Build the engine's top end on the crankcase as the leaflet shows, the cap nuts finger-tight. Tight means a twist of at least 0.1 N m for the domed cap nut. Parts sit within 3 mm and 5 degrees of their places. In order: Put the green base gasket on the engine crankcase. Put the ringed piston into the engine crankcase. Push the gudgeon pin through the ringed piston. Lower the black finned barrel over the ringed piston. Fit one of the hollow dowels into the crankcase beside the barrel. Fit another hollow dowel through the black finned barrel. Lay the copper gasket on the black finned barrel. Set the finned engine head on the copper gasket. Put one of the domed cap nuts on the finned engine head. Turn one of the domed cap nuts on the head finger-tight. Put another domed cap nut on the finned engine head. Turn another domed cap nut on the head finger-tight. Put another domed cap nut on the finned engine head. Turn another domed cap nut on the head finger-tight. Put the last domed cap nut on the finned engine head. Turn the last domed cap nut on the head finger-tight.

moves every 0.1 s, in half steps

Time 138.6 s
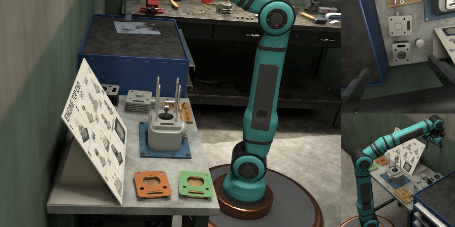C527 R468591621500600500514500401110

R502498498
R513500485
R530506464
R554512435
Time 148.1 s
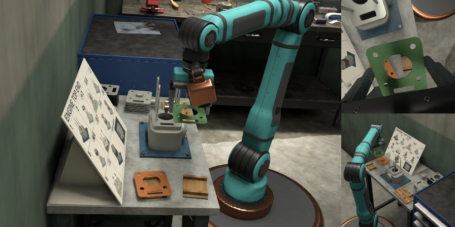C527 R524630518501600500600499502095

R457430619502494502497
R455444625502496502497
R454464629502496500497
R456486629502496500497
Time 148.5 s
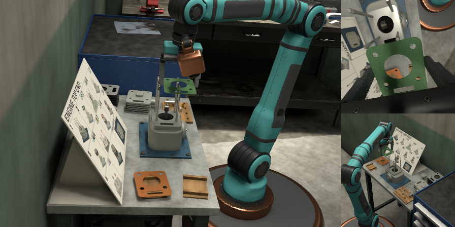C527 R515619539500600500600500505095

R462508610502496500497
R475530580
R485534545502500502497
R493524520502500502497
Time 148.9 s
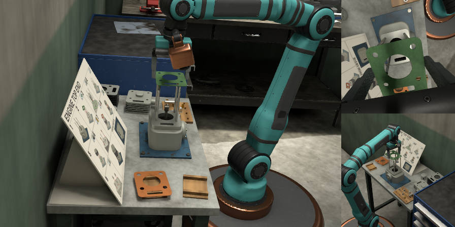C527 R510623555500600500600500507095

R500508506502500502497
R502500502502500500497
R502498500500500500497
R500498500500500500497
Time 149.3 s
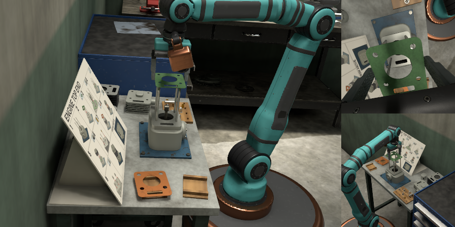C527 R510624556500600501600500507095

R500500500500500500497
R502500500500500500497
R502504500500500500497
R502506500500500502497
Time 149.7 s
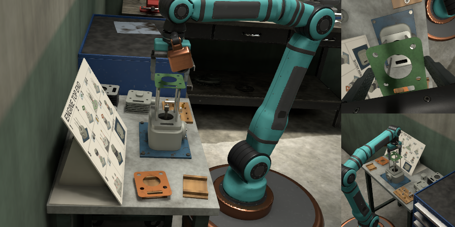C527 R509624556500600501600500507095

R502508500500500502497
R502508502
R502508502500500500497
R502504502500500500497
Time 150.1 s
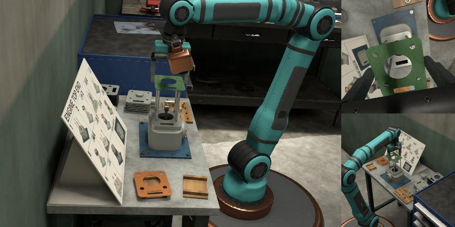C527 R509626556500600501600500507095

R502500500500500500497
R502498500500500500497
R502498500500500500497
R502498500500500500497
R502498500500500500497
R502498500500500500497
R502498500500500500497
R502498500500500500497
R502498500500500500497
R502498500500500500497
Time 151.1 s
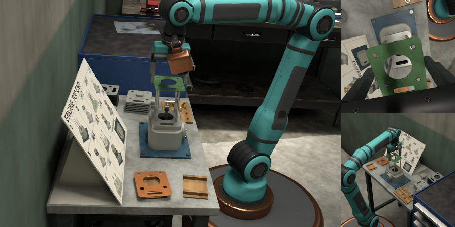C527 R509626556500600501600500507095

R502498500500500500497
R502498502500500500497
R502502502500500500497
R502520502500500500497
R502542500500500500497
R502562500
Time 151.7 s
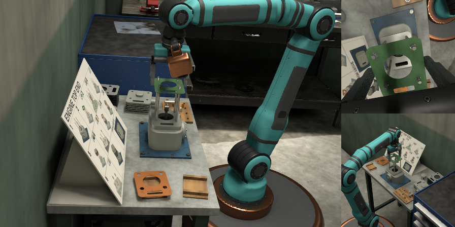C527 R509630556500600501600500507095

R502572500
R502578500
R502578500
R502576500
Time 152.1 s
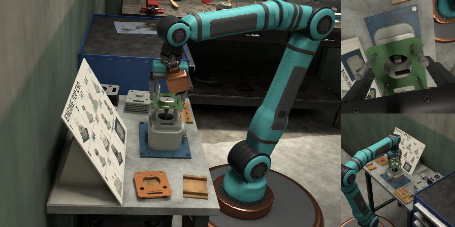C527 R509644556500600501600500507095

R502570500500500500497
R502554500500500500497
R500536500500500502497
R502524500498500502497
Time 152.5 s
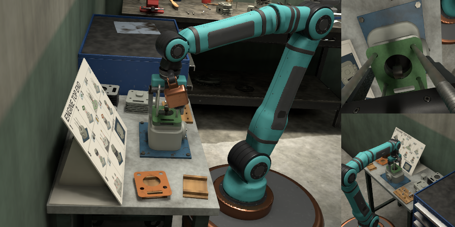C527 R509655556500600501600500507095

R502516500498500500497
R502510502
R500504500500500500500
hold
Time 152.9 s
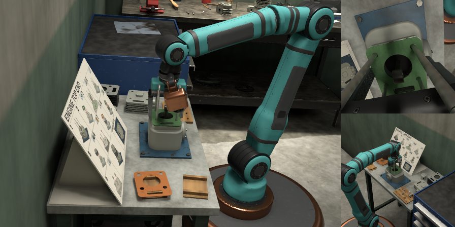C527 R509657556500600501600500507095

R502498500
hold
R502498502500500500512
hold
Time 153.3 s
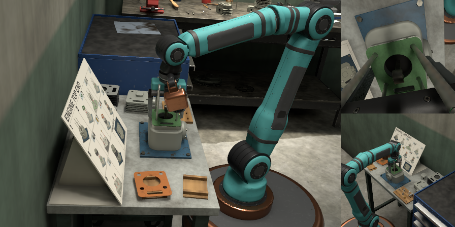C527 R509657556500600501600500507107

hold
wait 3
R502470500
R502442500
R502412500
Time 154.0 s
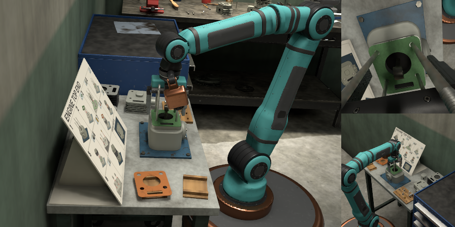C527 R509653556500600501600500507107

R502398500
R502390500
R500388502500504502500
R495394510498526506500
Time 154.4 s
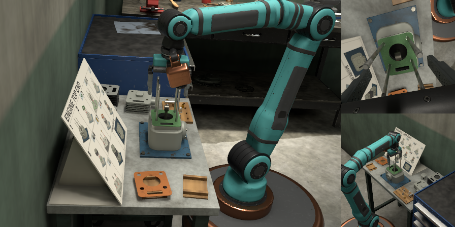C527 R509634556500600501600500507107

R487404521495552512500
R476424533485580521500
R464446542480594529497
R457466547472602534500
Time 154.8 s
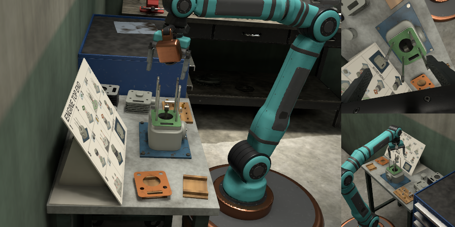C527 R505620561488599496593510464104

R453480547468604536497
R453488545462604536500
R451494545460602534497
R450500543454602529500
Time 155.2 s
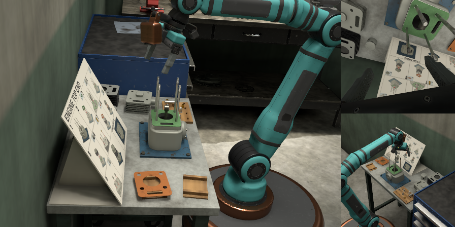C527 R496617569463592490549511413098

R448506543449604525497
R446514541445606517500
R446520541444606509497
R446528539440606502500
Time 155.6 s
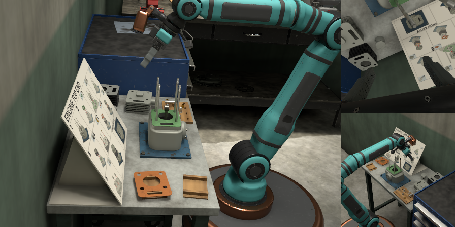C527 R487619576447584491486481403092

R444532537440606498497
R444538535438604496500
R442544533438604496497
R442552532436602496500
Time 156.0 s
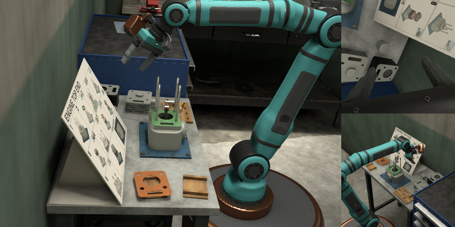C527 R476626583444583495432451446086

R440558530440602494497
R444566527447598483500
R449574523456590467497
R457578519465580452500
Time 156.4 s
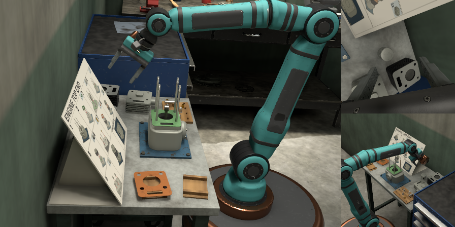C527 R466637588451587498414452514080

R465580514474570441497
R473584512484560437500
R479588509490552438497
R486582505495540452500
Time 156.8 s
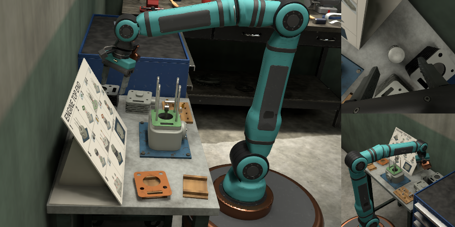C527 R459653590486599500416488554074

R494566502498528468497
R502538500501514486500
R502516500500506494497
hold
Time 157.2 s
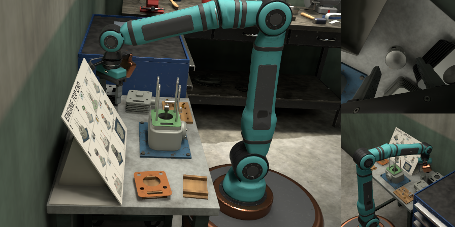C527 R458662591500600500423500564068

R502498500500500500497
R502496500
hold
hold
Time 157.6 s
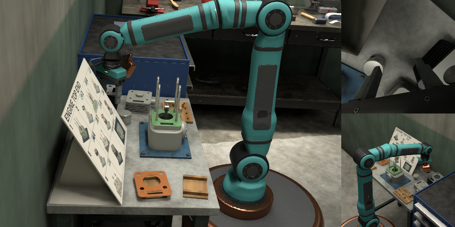C527 R458662591500600500423500564065

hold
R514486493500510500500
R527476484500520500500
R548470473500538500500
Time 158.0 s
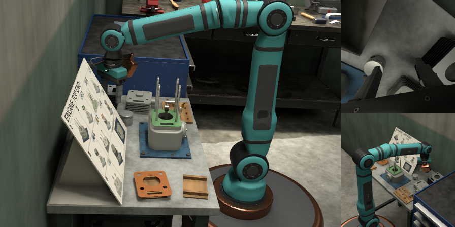C527 R460661589500600500427500568065

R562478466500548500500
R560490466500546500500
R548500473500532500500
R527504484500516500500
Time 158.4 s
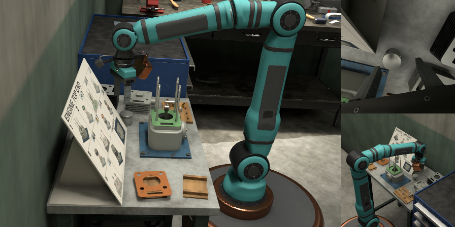C527 R470658584500600501448499585065

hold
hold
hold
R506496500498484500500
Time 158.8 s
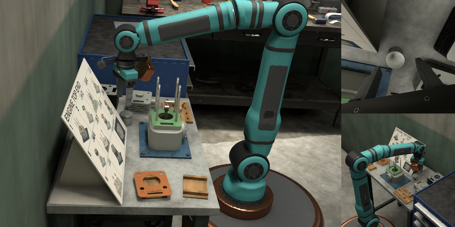C527 R471659583500600501450499586065

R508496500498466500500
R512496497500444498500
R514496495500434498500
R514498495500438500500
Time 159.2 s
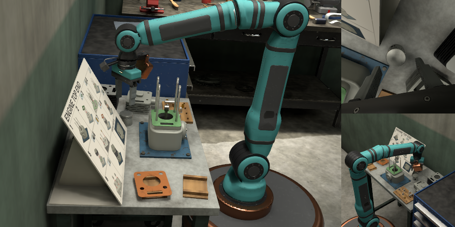C527 R473659583501600500427501568065

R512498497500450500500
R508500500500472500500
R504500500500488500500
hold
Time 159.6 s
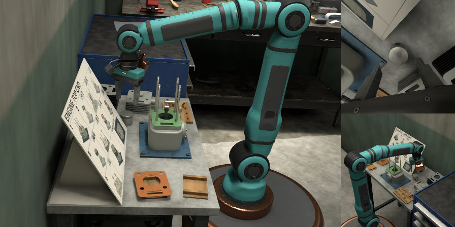C527 R474659582501600500413501550065

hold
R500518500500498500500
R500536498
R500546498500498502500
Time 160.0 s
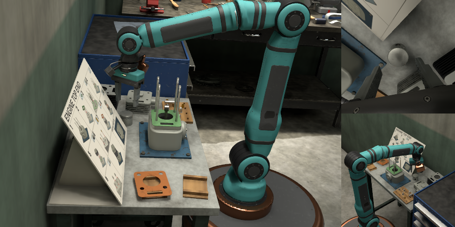C527 R474662582501600500413501549065

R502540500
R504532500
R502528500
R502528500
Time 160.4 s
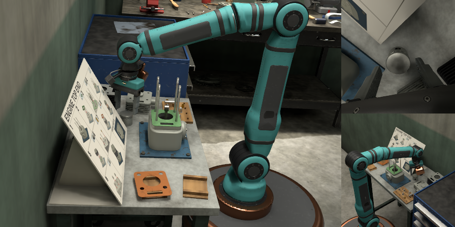C527 R474669582500600500413500549065

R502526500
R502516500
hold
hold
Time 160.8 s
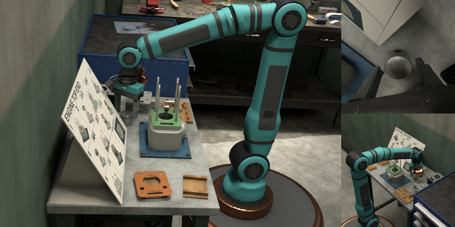C527 R474673582500600500413500549065

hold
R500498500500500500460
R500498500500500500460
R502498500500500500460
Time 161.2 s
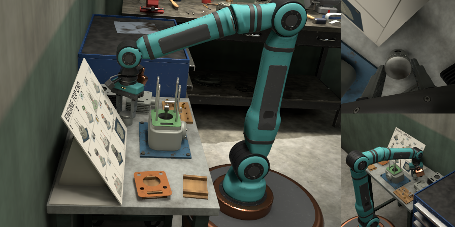C527 R474672582500600500413500549049

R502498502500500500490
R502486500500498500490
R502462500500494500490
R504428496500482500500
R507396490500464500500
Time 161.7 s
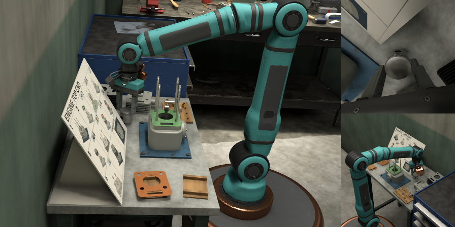C527 R474667582500600500411500545049

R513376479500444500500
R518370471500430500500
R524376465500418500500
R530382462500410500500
